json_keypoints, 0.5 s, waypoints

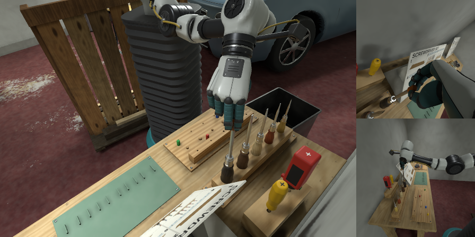R 567 -596 273, 3 -8 -100, 17 -98 8, 5, tips 16 36 124, 24 56 125, 7 54 124, -10 43 56, -22 42 51. Base. Camera 654 -923 598, -43 60 -68, 85 51 -9
{"arm": {"points": [563.9, -586.4, 392.9, 564.8, -583.6, 272.3, 569.1, -607.7, 274.3], "thumb": [16.4, 35.5, 123.6], "index": [24.4, 55.8, 125.2], "middle": [6.9, 54.3, 124.3], "ring": [-9.9, 42.9, 55.7], "little": [-22.4, 41.8, 50.5]}, "base": [0.0, 0.0, 0.000]}

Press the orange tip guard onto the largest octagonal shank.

{"arm": {"points": [566.9, -587.1, 403.0, 566.6, -585.0, 282.6, 570.1, -604.6, 283.9], "thumb": [16.3, 46.5, 119.6], "index": [21.9, 49.5, 122.5], "middle": [5.6, 48.7, 122.0], "ring": [-10.1, 43.2, 56.3], "little": [-22.1, 41.8, 50.4]}, "base": [0.1, 0.2, 0.000]}
